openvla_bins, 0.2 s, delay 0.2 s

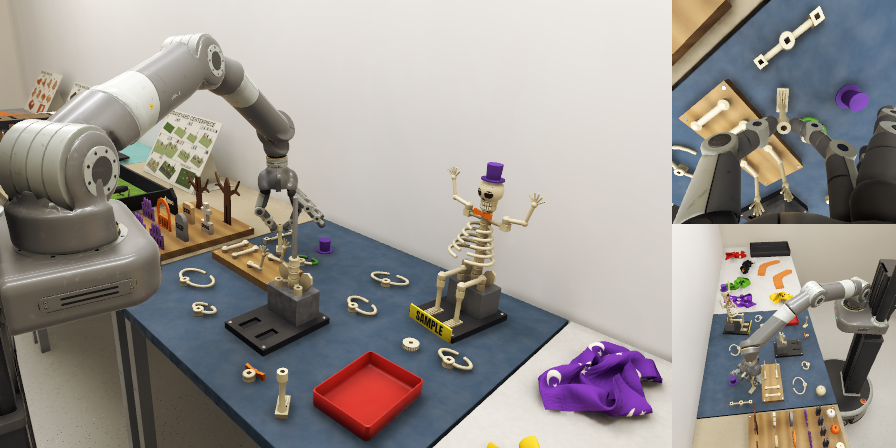R -163 0 1454, 0 93 38, 99 -5 11, 14, tips 0 -20 175, 30 121 161, 0 17 177, -30 119 161. Base. Camera 636, 5 -93 -37

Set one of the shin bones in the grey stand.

128 115 117 128 120 125 0 128 128 128 128 124 130 128 128 128 128 124 130 128 128 128
